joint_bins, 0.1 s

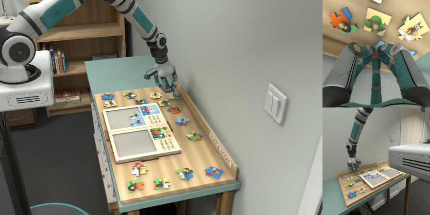R joints -22 54 86 -13 26 -25, 681 222 90, 26 -1 -97, 51 85 13, 16, tips 0 -16 147, 16 -5 146, 9 13 146, -9 13 146, -15 -5 147. Torso joints 780. Base. Camera 228 -1215 911, 24 82 -53, 96 -27 1

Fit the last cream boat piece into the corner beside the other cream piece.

126 131 124 120 125 126 26 128 128 128 128 128 128 128 128 128 128 128 128 128 128 128 128 128 128 128
